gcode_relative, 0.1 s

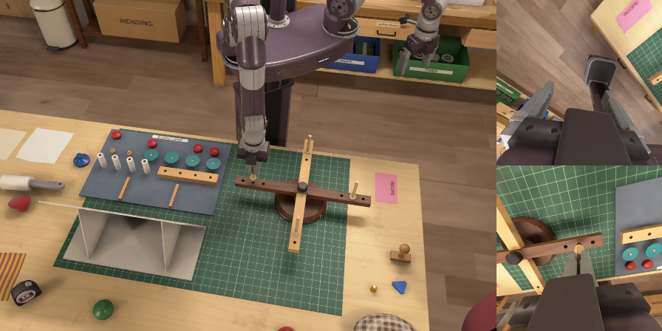R 344 -279 149, -1 0 -100, -58 -82 0, 9. L 286 345 313, 0 0 -100, 0 -100 0, 94. Base. Camera 1168 -665 1311, -57 25 -78, 42 91 -1

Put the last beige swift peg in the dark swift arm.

T1 G91 G1 X-0.2 Y-0.5 Z-4.7 A0.0 B0.0 C0.0 S0.1
